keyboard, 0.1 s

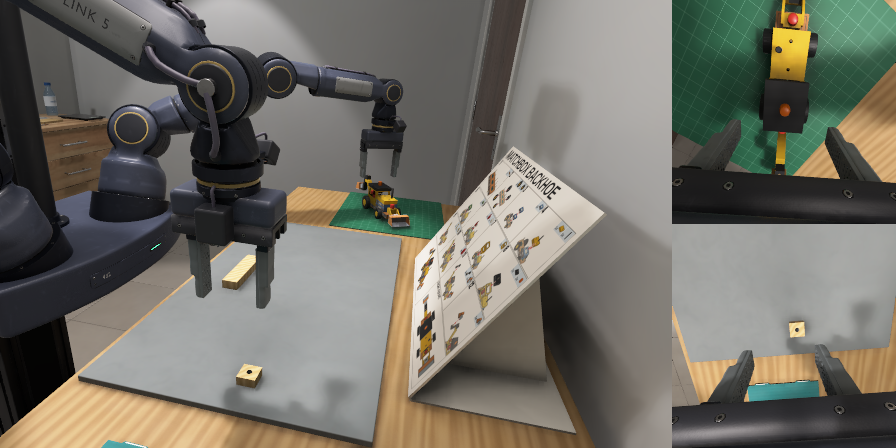R -102 239 406, 0 100 4, 98 1 -21, 62. L 141 257 1145, 0 100 0, -95 0 -31, 87. Base. Camera 369, 2 35 94, 100 -7 0

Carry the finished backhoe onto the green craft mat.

L> r6
